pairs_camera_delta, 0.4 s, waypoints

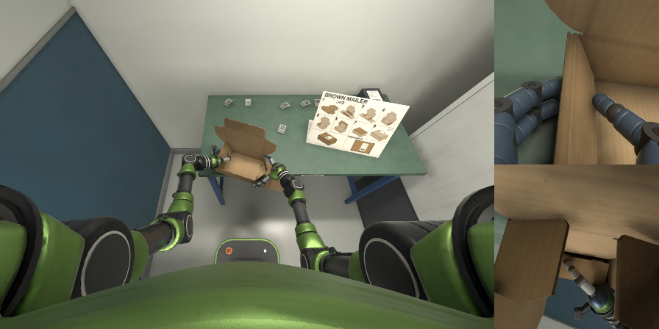R 64 23 979, -77 -11 63, -30 93 -20, 126, tips 0 -90 136, 12 95 134, -12 95 133. L -130 -60 1026, 35 -35 87, 93 27 -27, 30, tips 0 24 146, 12 -23 147, -12 -24 147. Base. Head 0 62. Camera 912, 0 -47 -88

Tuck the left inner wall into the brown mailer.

R: position x=-3 y=-1 z=+1 rotation rx=+0.2 ry=+0.9 rz=+1.0 grip=-1 thumb thumb_x=+0 thumb_y=+7 thumb_z=+3 index index_x=+0 index_y=-6 index_z=+4 middle middle_x=+0 middle_y=-5 middle_z=+3 | L: position x=+0 y=+1 z=+1 rotation rx=+0.7 ry=+0.4 rz=+0.0 grip=-3 thumb thumb_x=+0 thumb_y=-1 thumb_z=+0 index index_x=+0 index_y=+2 index_z=+0 middle middle_x=+0 middle_y=+3 middle_z=-1 | base forward=+0 left=+0 turn_left=+0.0
